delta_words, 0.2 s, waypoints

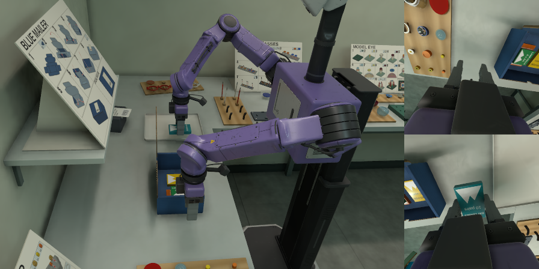R -38 723 1150, 0 100 1, -14 -1 99, 54. L 21 703 678, 0 100 0, -14 0 99, 41. Base. Camera 1661, 4 54 84, 100 -8 0

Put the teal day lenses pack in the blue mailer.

R right 4 up 1 near 78 cw 1 close 6 L right 0 tipaway 0 B500500500
